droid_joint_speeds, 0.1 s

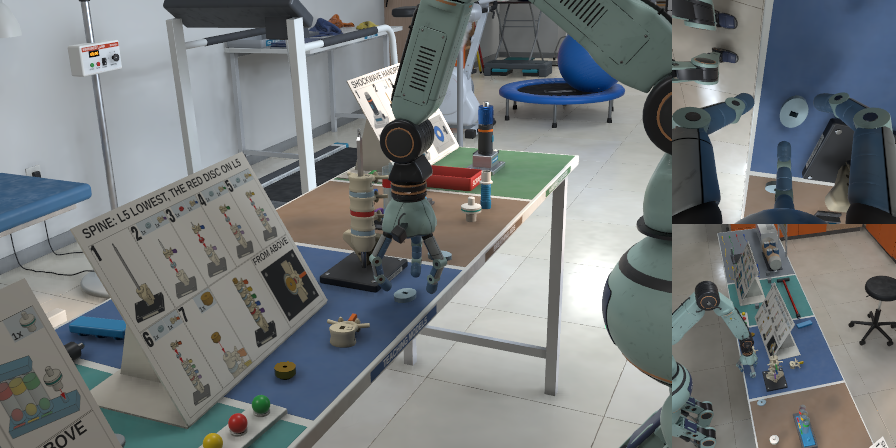R joints -2 34 120 -1 18 21, 393 17 41, -1 0 -100, 95 -30 -1, 71, tips 0 -44 146, 37 22 146, -38 22 147. Torso joints 272. Base. Camera -124 1202 590, 46 -83 -32, -88 -47 -5

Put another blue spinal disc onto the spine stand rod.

[0.00, 0.05, -0.01, -0.01, -0.04, -0.33, 0.50, 0.000, 0.000, 0.000, 0.000, 0.000, 0.000, 0.000, 0.000, 0.000, 0.000, 0.000, 0.000, 0.00]
